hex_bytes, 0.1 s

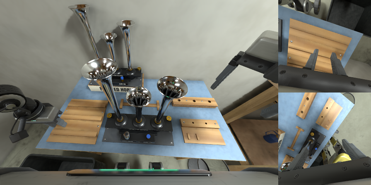R 239 178 129, -1 100 0, 67 1 -74, 96. L -365 419 148, 0 100 0, -100 0 -2, 36. Base. Head 0 52. Camera 517, 0 78 62, 100 0 0

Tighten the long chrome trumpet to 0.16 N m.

8C28F3876800800800209800800800800800800AC9800800800800800
